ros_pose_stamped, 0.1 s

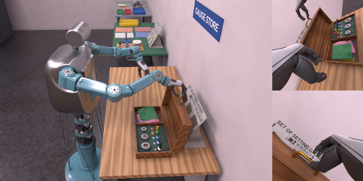R 735 -128 330, 33 4 -94, 94 11 34, 26, tips 15 27 124, 24 68 126, 6 68 125. L 485 185 272, 0 0 -100, -78 63 0, 35, tips 15 -22 124, 24 -72 125, 6 -73 125. Base. Camera 524 -1389 1143, -5 84 -53, 100 6 0
right_pose: {position: {x: 0.7354, y: -0.1279, z: 0.3297}, orientation: {x: 0.656, y: 0.735, z: 0.127, w: 0.113}}
right_gripper: {position: 0.0259}
right_thumb: {thumb_x: 0.0152, thumb_y: 0.0268, thumb_z: 0.1243}
right_index: {index_x: 0.0236, index_y: 0.0677, index_z: 0.1257}
right_middle: {middle_x: 0.0063, middle_y: 0.0676, middle_z: 0.1253}
left_pose: {position: {x: 0.4848, y: 0.1854, z: 0.2721}, orientation: {x: -0.431, y: 0.902, z: 0.001, w: 0.000}}
left_gripper: {position: 0.0354}
left_thumb: {thumb_x: 0.0149, thumb_y: -0.0218, thumb_z: 0.1242}
left_index: {index_x: 0.0236, index_y: -0.0719, index_z: 0.1254}
left_middle: {middle_x: 0.0065, middle_y: -0.0725, middle_z: 0.1251}
base: {forward: 0.0000, left: 0.0000, turn_left: 0.000}

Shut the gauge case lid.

right_pose: {position: {x: 0.7368, y: -0.1273, z: 0.3275}, orientation: {x: 0.656, y: 0.735, z: 0.128, w: 0.114}}
right_thumb: {thumb_x: 0.0152, thumb_y: 0.0265, thumb_z: 0.1244}
right_middle: {middle_x: 0.0062, middle_y: 0.0676, middle_z: 0.1253}
left_pose: {position: {x: 0.4850, y: 0.1855, z: 0.2720}, orientation: {x: -0.431, y: 0.902, z: 0.000, w: 0.000}}
left_gripper: {position: 0.0356}
left_thumb: {thumb_x: 0.0150, thumb_y: -0.0216, thumb_z: 0.1242}
left_index: {index_x: 0.0236, index_y: -0.0720, index_z: 0.1254}
left_middle: {middle_x: 0.0065, middle_y: -0.0722, middle_z: 0.1250}
base: {forward: 0.0000, left: 0.0002, turn_left: 0.000}
